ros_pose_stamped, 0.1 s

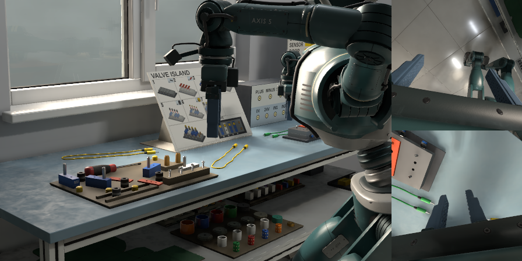R 115 -608 105, -1 0 -100, -3 100 0, 32. L 347 370 258, 0 0 -100, 0 -100 0, 110. Base. Camera 300 1456 475, 7 -98 -21, -100 -8 1
right_pose: {position: {x: 0.1153, y: -0.6077, z: 0.1045}, orientation: {x: 0.017, y: -1.000, z: 0.000, w: 0.003}}
right_gripper: {position: 0.0318}
left_pose: {position: {x: 0.3475, y: 0.3700, z: 0.2584}, orientation: {x: -1.000, y: -0.001, z: 0.000, w: 0.000}}
left_gripper: {position: 0.1100}
base: {forward: 0.0000, left: 0.0000, turn_left: 0.000}

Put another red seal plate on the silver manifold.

right_pose: {position: {x: 0.1549, y: -0.5563, z: 0.1045}, orientation: {x: 0.134, y: -0.991, z: -0.004, w: 0.004}}
left_pose: {position: {x: 0.3476, y: 0.3699, z: 0.2588}, orientation: {x: -1.000, y: -0.001, z: 0.000, w: 0.000}}
base: {forward: -0.0002, left: -0.0002, turn_left: 0.000}
